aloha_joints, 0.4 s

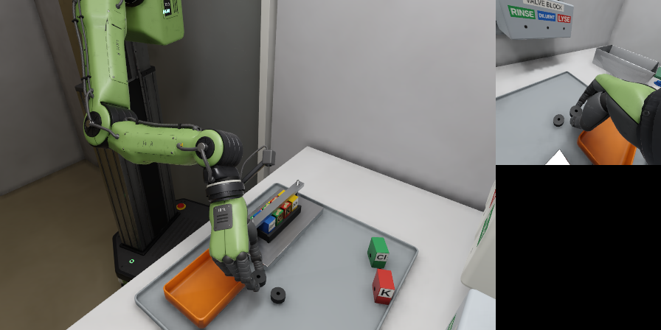R joints 20 34 80 -71 82, 585 -492 70, 39 5 -92, 20 -98 3, 11, tips 15 29 124, 15 66 125, 7 45 63, -10 43 56. Torso joints 716. Camera 712 -829 537, -33 76 -56, 92 39 0
[0.355, 0.592, 1.403, -1.248, 1.434, 0.12, 0.015, 0.029, 0.124, 0.015, 0.066, 0.125, 0.007, 0.045, 0.063, -0.010, 0.043, 0.056, 0.716]

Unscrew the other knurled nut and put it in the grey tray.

[0.427, 0.583, 1.088, -0.961, 1.443, 0.00, 0.016, 0.045, 0.119, 0.017, 0.050, 0.120, 0.007, 0.045, 0.063, -0.010, 0.043, 0.056, 0.716]
